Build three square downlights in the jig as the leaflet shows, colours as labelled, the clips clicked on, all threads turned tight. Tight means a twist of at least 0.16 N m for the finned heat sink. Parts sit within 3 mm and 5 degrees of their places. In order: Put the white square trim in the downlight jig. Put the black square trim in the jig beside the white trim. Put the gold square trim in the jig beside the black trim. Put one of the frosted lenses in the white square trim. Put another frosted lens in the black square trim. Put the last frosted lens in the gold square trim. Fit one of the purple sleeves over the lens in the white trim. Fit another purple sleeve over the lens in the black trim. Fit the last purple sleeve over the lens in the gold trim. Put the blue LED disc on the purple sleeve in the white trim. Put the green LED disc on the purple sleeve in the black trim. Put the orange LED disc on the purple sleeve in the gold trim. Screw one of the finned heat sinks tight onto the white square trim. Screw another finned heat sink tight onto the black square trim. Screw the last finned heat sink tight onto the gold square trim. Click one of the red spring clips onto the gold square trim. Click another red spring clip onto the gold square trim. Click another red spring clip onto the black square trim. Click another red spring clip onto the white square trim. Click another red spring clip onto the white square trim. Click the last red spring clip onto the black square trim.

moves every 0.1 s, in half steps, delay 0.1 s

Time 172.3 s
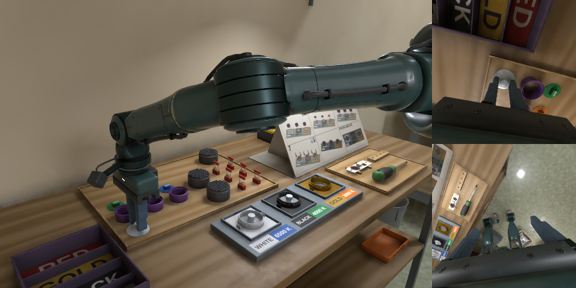C521 R678534458500600499600500491110e744491423 L460604404500600500436500577018e510522355

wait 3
L500500500500500500495
hold
hold
L500480500
L504460502
L521444507e510486477
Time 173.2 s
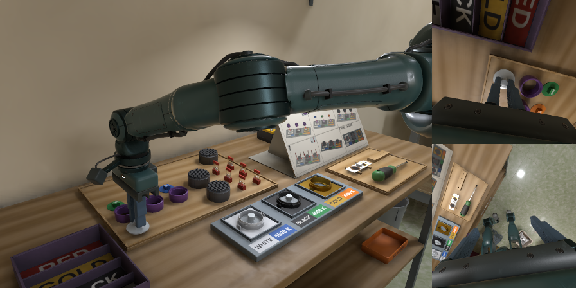C521 R678534458500600499600500491110e744491424 L460600404500600500436500577015e511520354

L542438518e510486474
L567456526e512486473
L586480534
L595494540
L596500541
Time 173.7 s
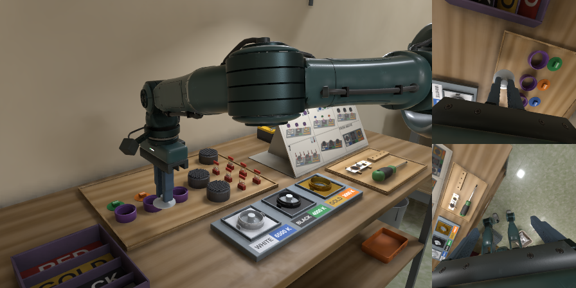C521 R679534458500600499600500491110e744491423 L479590412499600500436500577015e513516348

L596502541e500498500
L596500541e496504508
L598500540e495502509
L597500538e491504520
L597500538
